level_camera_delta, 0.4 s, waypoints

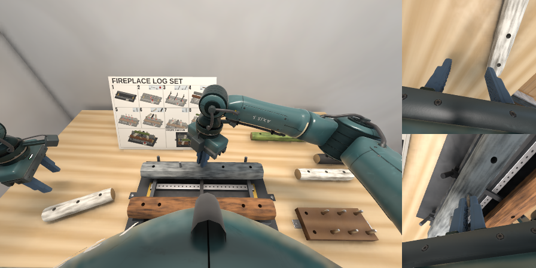R 3 399 267, -13 99 -12, 70 0 -72, 6. L -464 426 222, 0 100 1, 27 1 -96, 58. Base. Head 2 46. Camera 527, 0 72 70, 100 0 0

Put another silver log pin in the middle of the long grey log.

R500512500498501500494 L500500500501501500500 B500500500
